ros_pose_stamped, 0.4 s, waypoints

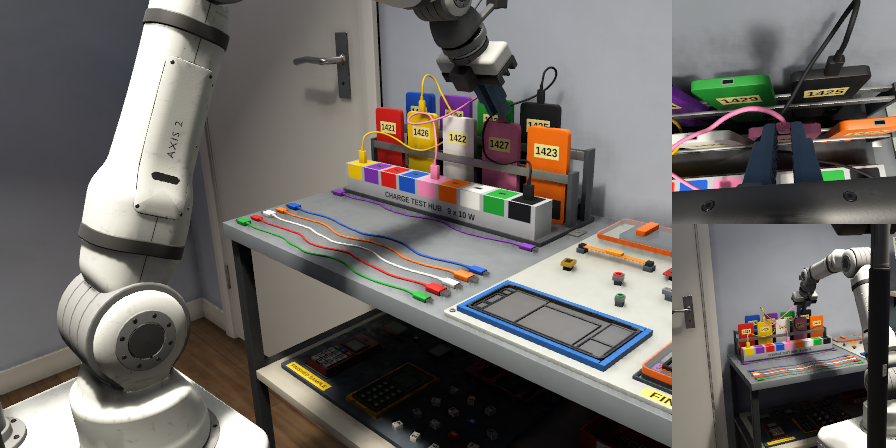R 716 -43 966, 58 -5 -81, -8 -100 0, 11. Base. Camera -181 -621 1152, 63 70 -34, 72 -69 -7
pose: {position: {x: 0.7161, y: -0.0434, z: 0.9659}, orientation: {x: 0.951, y: -0.039, z: 0.307, w: 0.012}}
gripper: {position: 0.0113}
base: {forward: 0.0000, left: 0.0000, turn_left: 0.000}

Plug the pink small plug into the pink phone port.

pose: {position: {x: 0.7167, y: -0.0434, z: 0.9631}, orientation: {x: 0.955, y: -0.039, z: 0.294, w: 0.012}}
gripper: {position: 0.0000}
base: {forward: 0.0001, left: 0.0000, turn_left: 0.000}
